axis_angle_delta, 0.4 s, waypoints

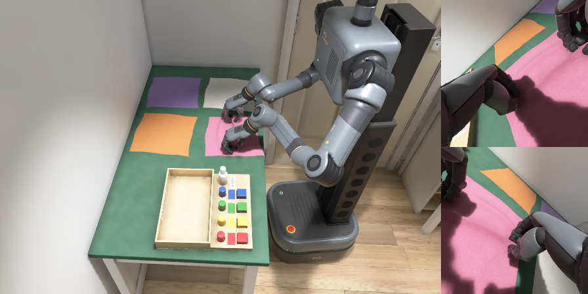R 437 -138 16, 1 1 -100, 99 -14 1, 8, tips 17 37 122, 25 60 124, 6 63 124, -14 58 121. L 453 33 15, 1 0 -100, -99 13 -1, 10, tips 17 -35 122, 25 -59 123, 6 -64 124, -13 -57 121. Base. Camera 602 1020 1051, -6 -69 -72, -100 9 0

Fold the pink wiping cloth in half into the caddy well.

right position: -0.1 0.0 -0.4; rotation: -0.47 0.59 0.66 0.7; gripper: 1.2; thumb: 0.0 -0.3 0.1; index: 0.0 0.1 0.0; middle: 0.0 -0.1 0.0; ring: 0.0 0.0 0.0
left position: -0.1 0.0 0.5; rotation: 0.57 0.81 0.15 0.4; gripper: 2.1; thumb: 0.0 0.8 0.1; index: 0.0 -0.6 0.1; middle: 0.0 -0.2 0.1; ring: -0.1 -0.9 0.0
base: 0.0 0.0 0.0
